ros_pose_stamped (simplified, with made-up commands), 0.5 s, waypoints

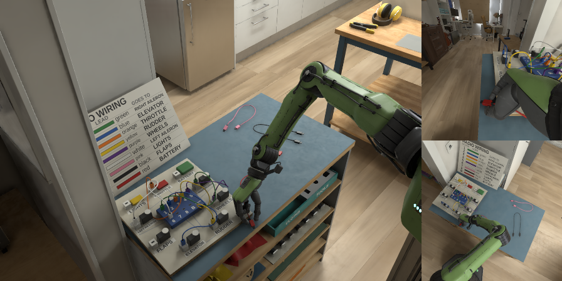R 346 -387 898, -1 49 -87, 100 1 0, 9, tips 15 30 124, 15 63 125, 6 44 74, -10 40 66. Base. Camera 733 317 1941, -26 -71 -66, -92 38 -4
pose: {position: {x: 0.3461, y: -0.3875, z: 0.8976}, orientation: {x: -0.683, y: -0.685, z: -0.177, w: 0.182}}
gripper: {position: 0.0085}
thumb: {thumb_x: 0.0146, thumb_y: 0.0297, thumb_z: 0.1243}
index: {index_x: 0.0154, index_y: 0.0630, index_z: 0.1252}
middle: {middle_x: 0.0061, middle_y: 0.0435, middle_z: 0.0744}
ring: {ring_x: -0.0100, ring_y: 0.0403, ring_z: 0.0660}
base: {forward: 0.0000, left: 0.0000, turn_left: 0.000}

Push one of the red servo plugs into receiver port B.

pose: {position: {x: 0.3458, y: -0.3871, z: 0.8965}, orientation: {x: -0.684, y: -0.685, z: -0.175, w: 0.178}}
gripper: {position: 0.0014}
thumb: {thumb_x: 0.0146, thumb_y: 0.0347, thumb_z: 0.1243}
index: {index_x: 0.0154, index_y: 0.0590, index_z: 0.1252}
middle: {middle_x: 0.0062, middle_y: 0.0434, middle_z: 0.0747}
ring: {ring_x: -0.0099, ring_y: 0.0403, ring_z: 0.0665}
